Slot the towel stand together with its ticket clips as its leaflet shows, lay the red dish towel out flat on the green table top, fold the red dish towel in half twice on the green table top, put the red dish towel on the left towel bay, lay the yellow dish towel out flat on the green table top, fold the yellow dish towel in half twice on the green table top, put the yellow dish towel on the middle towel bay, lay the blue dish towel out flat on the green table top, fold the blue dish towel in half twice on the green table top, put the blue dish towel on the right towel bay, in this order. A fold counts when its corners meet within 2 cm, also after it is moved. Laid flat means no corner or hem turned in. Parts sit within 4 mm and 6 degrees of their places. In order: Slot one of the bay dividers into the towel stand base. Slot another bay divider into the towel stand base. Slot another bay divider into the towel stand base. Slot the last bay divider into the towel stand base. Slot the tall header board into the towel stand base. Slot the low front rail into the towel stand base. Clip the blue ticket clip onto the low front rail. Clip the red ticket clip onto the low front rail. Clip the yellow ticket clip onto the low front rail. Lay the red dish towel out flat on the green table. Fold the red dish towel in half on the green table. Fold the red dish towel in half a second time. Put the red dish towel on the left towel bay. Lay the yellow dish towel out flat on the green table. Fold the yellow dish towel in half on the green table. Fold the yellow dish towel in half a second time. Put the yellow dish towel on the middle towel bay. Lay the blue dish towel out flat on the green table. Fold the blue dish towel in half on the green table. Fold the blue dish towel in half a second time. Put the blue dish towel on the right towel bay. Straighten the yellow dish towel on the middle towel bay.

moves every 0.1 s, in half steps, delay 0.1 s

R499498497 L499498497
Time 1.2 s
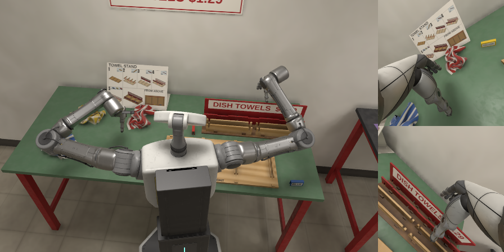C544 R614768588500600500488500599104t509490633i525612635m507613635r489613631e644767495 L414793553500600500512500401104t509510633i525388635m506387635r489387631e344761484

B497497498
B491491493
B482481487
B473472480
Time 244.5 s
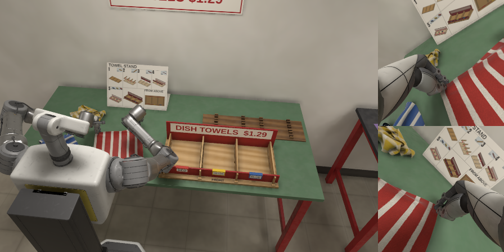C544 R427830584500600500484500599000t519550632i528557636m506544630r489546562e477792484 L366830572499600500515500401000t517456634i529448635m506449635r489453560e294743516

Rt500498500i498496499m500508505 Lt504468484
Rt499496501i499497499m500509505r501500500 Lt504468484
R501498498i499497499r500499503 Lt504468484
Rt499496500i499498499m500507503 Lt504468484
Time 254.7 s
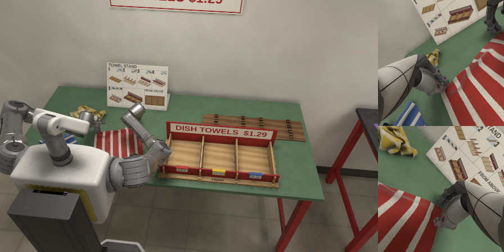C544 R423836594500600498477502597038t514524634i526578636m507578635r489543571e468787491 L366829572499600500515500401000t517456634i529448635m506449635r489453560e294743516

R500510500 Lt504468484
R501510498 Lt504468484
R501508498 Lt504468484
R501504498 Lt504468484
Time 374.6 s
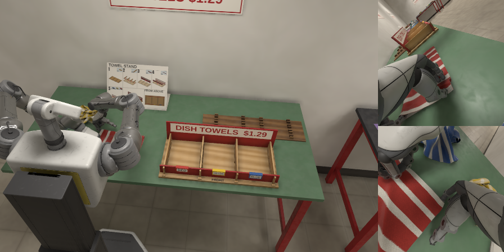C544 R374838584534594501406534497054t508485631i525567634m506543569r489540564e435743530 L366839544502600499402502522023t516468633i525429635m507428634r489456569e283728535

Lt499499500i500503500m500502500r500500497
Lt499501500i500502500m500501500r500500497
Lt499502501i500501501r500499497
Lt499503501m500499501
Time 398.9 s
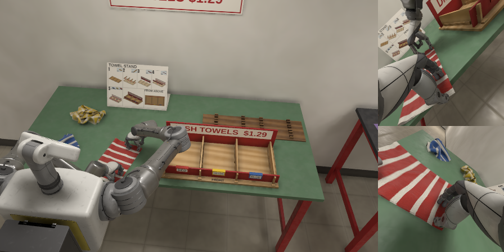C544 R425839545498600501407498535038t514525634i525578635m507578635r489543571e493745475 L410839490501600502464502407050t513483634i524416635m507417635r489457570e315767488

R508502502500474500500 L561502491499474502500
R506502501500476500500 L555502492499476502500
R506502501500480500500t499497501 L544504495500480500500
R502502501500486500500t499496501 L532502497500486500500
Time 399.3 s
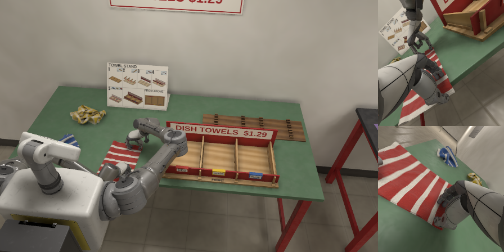C544 R426839546498600501402498518038t514525634i525578635m506579635r489543571e491751474 L422839489500600502481502402050t513483634i524416635m506416635r489457570e330775486

R502502501500492500500 L517502498
Rt499496501
L501502498
R499502497t499495501
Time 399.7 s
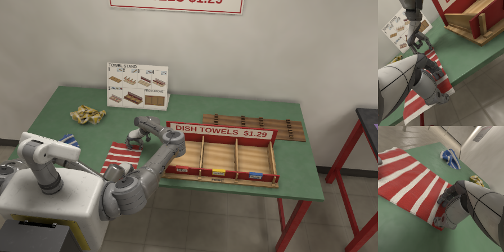C544 R427839546498600500401498513038t514524634i525578635m506578635r489543571e489753475 L425839489500600503486503401050t513483634i524416635m506416635r489457570e336778485

Rt499495500
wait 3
R500502496 L500502496
R500502493
R501502491 L500504493
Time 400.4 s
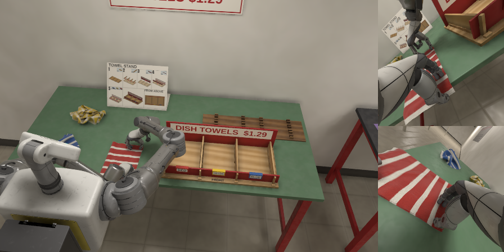C544 R427839546498600500401498513040t514522634i525578635m506578635r489543571e489753475 L425839489500600503486503401051t513483634i524416635m506416635r489457570e336778485

R499502490 L499504490
R499502490 L499502490
Rt500499501 L498504492
R500502493
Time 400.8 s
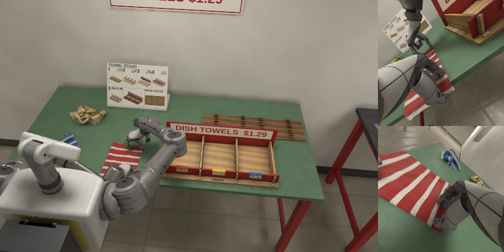C544 R427839545498600501401498513042t514521634i525578635m506578635r489543571e490752474 L425839487500600503486503401052t513483634i524415635m507415635r489457570e336778484

hold
R500504496t500501500
R499504497
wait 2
R500494496499502502500t500501500 L496494495500498500500
R501484491501506503500t500502500 L491484495e494488506
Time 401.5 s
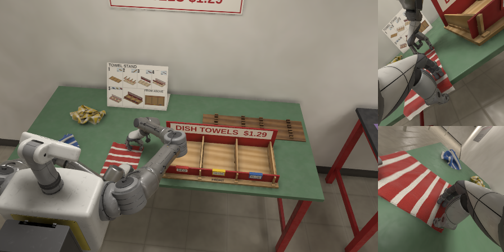C544 R427839544498600501401498513041t514521635i525578635m506578635r489543571e490752474 L425839487500600503486503401052t513483634i524414635m507415635r489457570e336779484

R502470485502514504500 L484470496504500498500
R503464479502518504500 L479464493508502498500
R501474482502512504500 L486476492506500497500
L495492497
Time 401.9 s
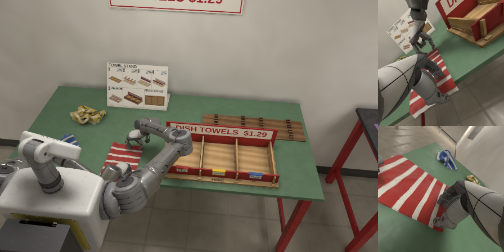C544 R427834542496600502402496521039t514523635i525578635m506578635r489543571e497747472 L422834486501600506486506401051t513483634i524415635m507415635r489457570e334776485

L497500501500500500500
R498500499
hold
hold
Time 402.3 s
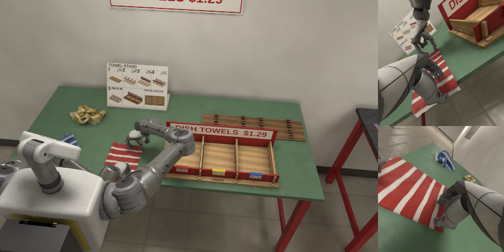C544 R427833541495600502403495523039t514523635i525578635m506578635r489543571e499746471 L421833486502600507486507401051t513483634i524416635m507415635r489457570e333776485

R499496495
R498496496 L498498496
hold
hold
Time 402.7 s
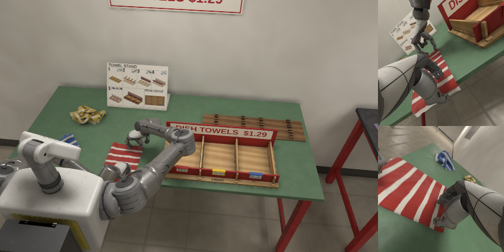C544 R427833541495600502403495523039t514523635i525578635m506578635r489543571e499746471 L421833486502600507486507401051t513483634i524416635m507415635r489457570e333776485

R498498496
hold
R501492489502508501500t500497500i500503500m500503500e507484500 L490494497504500498500t499504500i501497500m500497500r500500502
R503482474505522503500t499494500i500506500m500506500e531456490 L480486495510500494500t499507500i501493500m500493500
R505476464507528504500t499491500i500510500m500509500e538440485 L473482494513500494500t499508500i501491500m500491500r500500501
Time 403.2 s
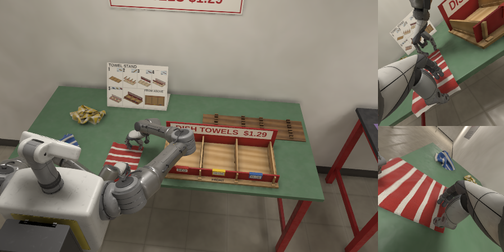C544 R427833540495600502403494525040t514523635i525579635m506579635r489543571e500744471 L421833486503600508486508401052t513483634i525415635m507415635r489457570e332776485

R502480460505526507500t498489500i500511500m500511500 L473486494512500495500t499506500
R504486465504522509500t498490499i500510500m500510500e533486478 L475492495512500495500i500497500m500497500
R498492460504522509500e553548452 L473494494510500494500
R497490452505526512500 L471492495513500494500
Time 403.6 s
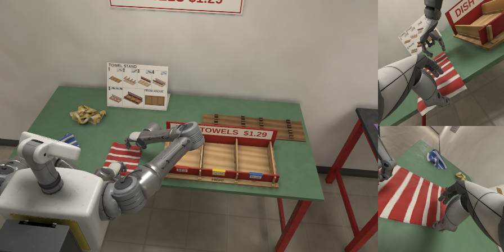C544 R429828534491599508410489542064t512511634i525591636m506591636r489543571e508734467 L416830485507598517486518403068t512491634i526407635m507406635r489457571e328777485

R502484448508530514500t500499500 L468490491513500494500e473494498
R507484451509534512500 L467490490513500494500
R508484454510534510500 L465490494516500493500
R507486456510534510500 L465492494516500493500
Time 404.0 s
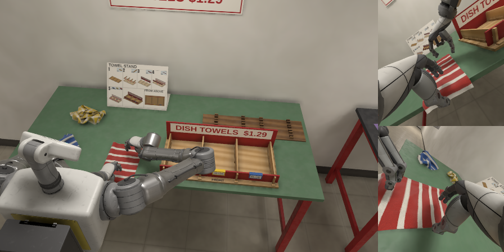C544 R429825524485598514422480559070t512508634i525594636m506594635r489543571e522757449 L409828484511596526488528405069t512492634i526406635m507406635r489457571e322776484

R505486455509534512500 L465492494514500492500
R504490452509534512500 L466492492514500492500e475498495
R504494449512532511500 L467494490517500494500
R500500447516530512500 L469500489519500495500
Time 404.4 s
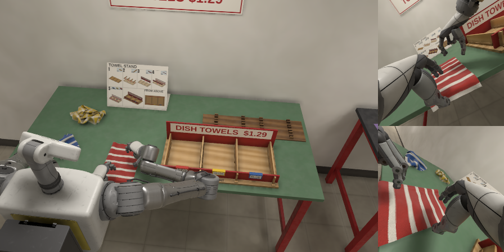C544 R430822514481595525440469574070t512508634i525594636m506594635r489543571e524777430 L402826483517591537489539408069t512492634i526406635m507406635r489457571e315777483

R495508444519528511500 L472508489519502495500e471528474
R490514441521528512500 L473510487520502493500e464538463
R488516440521526512500 L472512484522502494500e464540459
R489518438522526510500 L474514485522502494500e466536460
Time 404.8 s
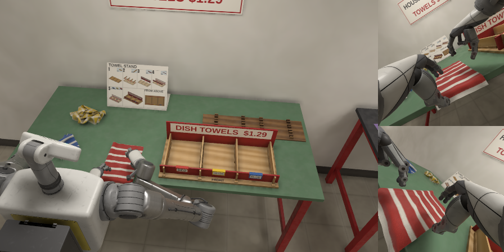C544 R428822503479589541460454579070t512508634i525594636m506594635r489543571e517798407 L397827482521584549490552415069t512492634i526406635m507406635r489457571e310782478

R489520438524526511500 L474514485524502495500e465536457
R491520439524526511500e383568350 L474514485524502495500e465532457
R491522439521528512500e363552345 L474514485522502494500e465530457
R490522441521528512500e333534340 L476514486522502494500e465526457
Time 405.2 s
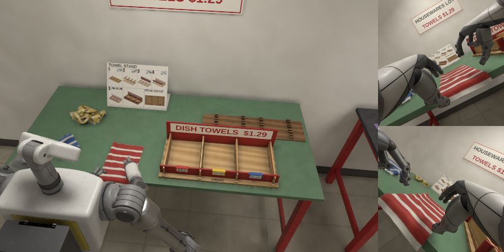C544 R425825490479578558479438575070t512508634i525594636m506594635r489543571e498814377 L391829479525574563491566425069t512492634i525406635m507406635r489457571e302790468

R493512448524526511500e321514354 L476512489521502496500e470522460
R494516455518520508500e336494383 L481512489516502496500e476518466
R494534462509516505500e422488435 L484512491514500496500e482516471
R497538466509514505500e531488483 L487512495514500496500e485514473
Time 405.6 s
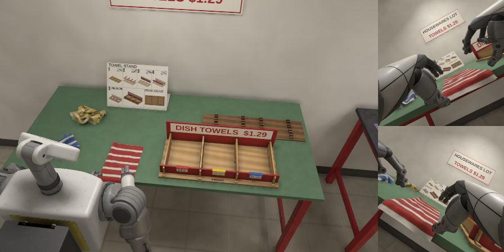C544 R423826480484566573497425566070t512508634i525594636m506594635r489543571e465818347 L387831477528563572492576436069t512492634i525406635m507406635r489457571e296795460

R501538470519512506500e603492525 L493522496518502497500e487520467
R502544473528510504500 L495532497523502497500e492528458
R502552480530506501500 L496538500523500497500e498532455
R501552489526502499500 L496540502521500496500e503530458
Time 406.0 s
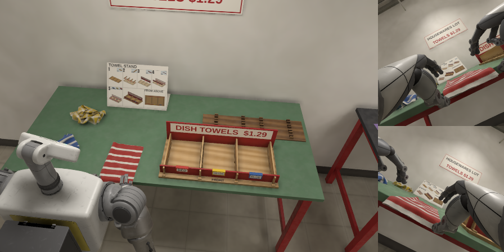C544 R422834474489556582505418557070t512508634i525594636m506594635r489543571e477816349 L384836476530552580494585447069t512492634i525406635m507406635r489457571e294800452

R505542496520500498500 L496532502515500497500e505524466
R505528499513500498500 L500520500510500499500e504516477
R503514499 L501510498e501508489
Le499502497
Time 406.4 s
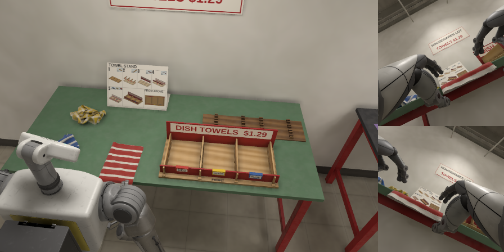C544 R422842473489542590505410543070t512508634i525594636m506594635r489543571e484817358 L384842477530542586495591458069t512492634i525406635m507406635r489457571e295805445

R501500498500502500500
hold
hold
R501498498
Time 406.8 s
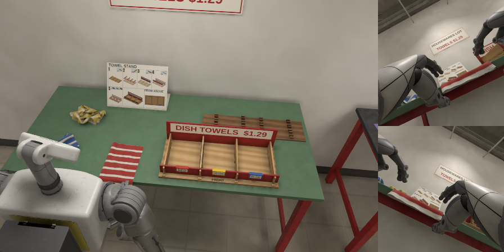C544 R422843473490542590505409542070t512508634i525594636m506594635r489543571e483817359 L384843477530541586495591458069t512492634i525406635m507406635r489457571e295805444

hold
R503498499 L500498500
R502500501 L502498501
hold
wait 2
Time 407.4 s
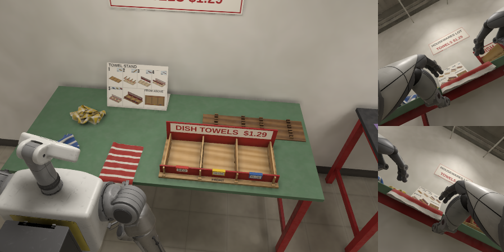C544 R422843473490542590505410542070t512508634i525594636m506594635r489543571e484817359 L384843477530541586495591458069t512492634i525406635m507406635r489457571e295805445

R504506516 L503506515
R508514534500498500500 L508514534
R510518552 L511518550
R509518556 L510516554
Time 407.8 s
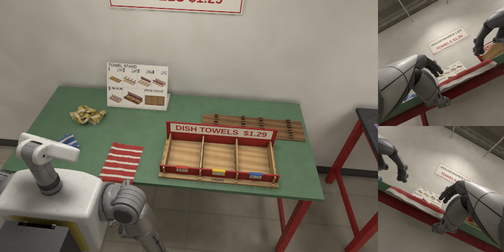C544 R423845478489542590505409542070t512508634i525594636m506594635r489543571e484818363 L385845483530541586495591458069t512492634i525406635m507406635r489457571e296805446

R506514538 L507514536
R503512515 L503512515
R501510503 L501510503
R499508502 L500508500
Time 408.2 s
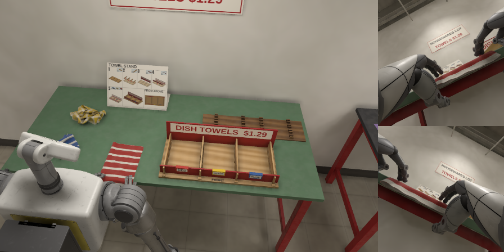C544 R424848486489542590505409542070t512508634i525594636m506594635r489543571e484820371 L386848490530541586495591458069t512492634i525406635m507406635r489457571e298805448

R500504504 L499504502
R500500507 L501500503
R502498508 L500498504e504496509
R502498508 L501498503
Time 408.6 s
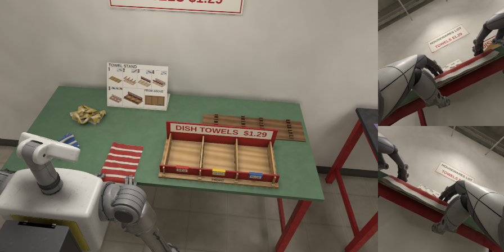C544 R424849487489542590505410542070t512508634i525594636m506594635r489543571e483820372 L386849490530541586495591458069t512492634i525406635m507406635r489457571e299805448

R501498505 L501498503
R500500504 L501498503
hold
hold
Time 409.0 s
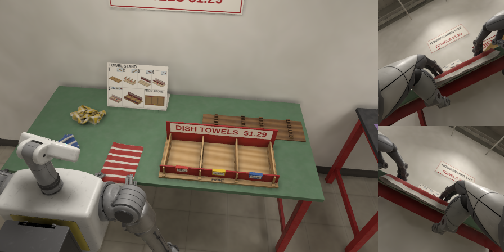C544 R424849489489542590505410542070t512508634i525594636m506594635r489543571e483820373 L387849491530541586495591458069t512492634i525406635m507406635r489457571e299805449

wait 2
Rm501499500
L501500498
R501500498 L501502498
R501502498 L501502498501502498500
R500502500503500499500
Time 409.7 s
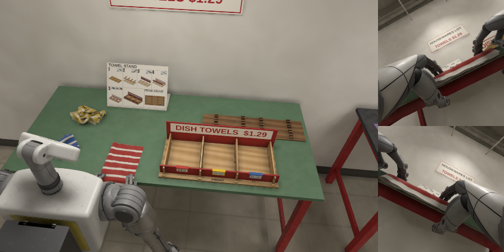C544 R425850488489542590505410542070t512508634i525594636m507594635r489543571e483820374 L387850491530541586495591458069t512492634i525406635m507406635r489457571e299805449

R501500503 L500500500
R500500504m499498500 L501500503
R500500504 L501500503
R500500504 L501500503
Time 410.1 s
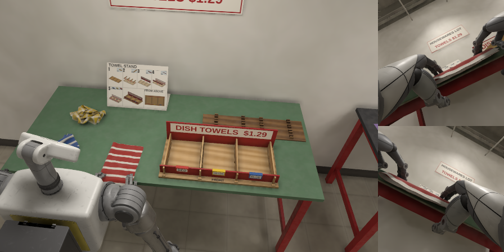C544 R425850489489540591504409541070t512508634i525594636m507594635r489543571e483820375 L387850492531541586496591458069t512492634i525406635m507405635r489457571e300805449

R501500505 L501498503m500502500
R501500505m500498499 L501498503
hold
R501500503m500497500 L499500502
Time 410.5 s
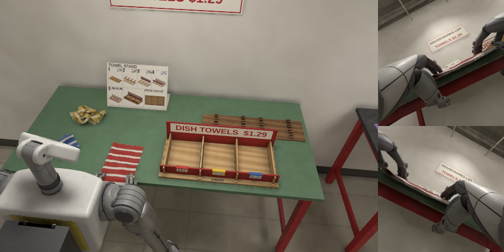C544 R425850490489540591504409541070t512508634i525594636m507594635r489543571e483820376 L387850492531541586496591458069t512492634i526406635m507406635r489457571e300805449

hold
hold
hold
R500496500497498501500r500500501 L501494498
R499490497 L499490497
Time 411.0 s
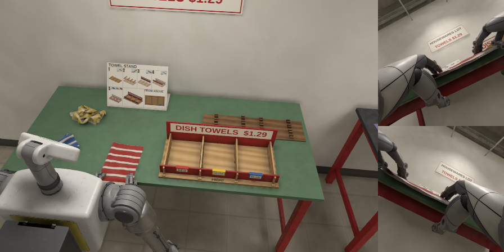C544 R425850490490540591504409541070t512508634i525594636m507594635r489543571e483820376 L387850493531541586496591458069t512492634i526406635m507406635r489457571e300805449

R500484493e499498486 L500486496499498502500
R499480490499498502500 L500480496
R498476487m500501500 L500474496m500499500
R500470493m500502500 L500472496
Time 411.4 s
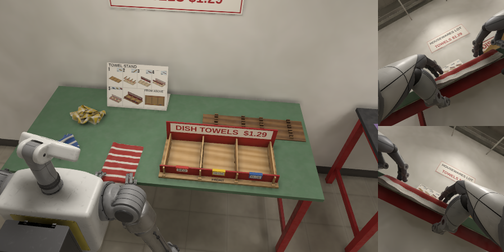C544 R425847489488542590504410543069t512508634i525594636m507592635r489543572e484820373 L387847492530542586495590458069t512492634i526406635m507407635r489457571e299804450

R500474496 L501476498
R500480496 L501480498
R499488497 L499488497
hold
